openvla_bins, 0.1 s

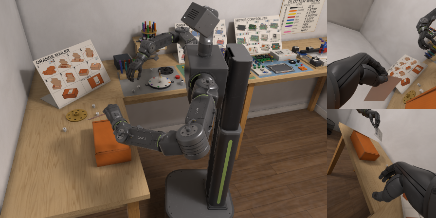R -162 -171 1554, -13 89 44, -62 28 -74, 36, tips 12 15 105, 17 64 105, 4 64 105, -11 64 103, -23 66 92. L -234 12 1205, -47 2 88, 22 97 9, 0, tips 13 -33 104, 20 -42 105, 6 -43 105, -9 -35 50, -18 -34 46. Base. Camera 1769, 1 -82 -57

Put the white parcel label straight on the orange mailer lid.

121 140 115 129 121 122 113 128 128 128 128 128 128 128 128 128 128 128 128 128 128 128 130 137 135 127 126 127 0 128 128 128 128 128 128 128 128 128 128 128 128 128 128 128 128 128 128
